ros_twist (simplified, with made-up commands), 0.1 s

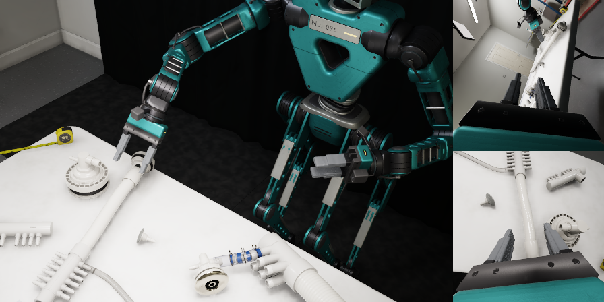R 666 -234 860, 63 -3 -78, 32 -90 29, 62. L 416 166 898, 72 -69 0, -18 -19 -96, 32. Camera 1339 586 1729, -62 -47 -62, -62 78 2

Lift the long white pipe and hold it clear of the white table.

right_twist: {linear: {x: 0.014, y: -0.002, z: -0.020}, angular: {x: 0.00, y: 0.00, z: 0.00}}
right_gripper: {position: 0.062}
left_twist: {linear: {x: 0.000, y: 0.000, z: 0.000}, angular: {x: 0.00, y: 0.00, z: 0.00}}
left_gripper: {position: 0.032}
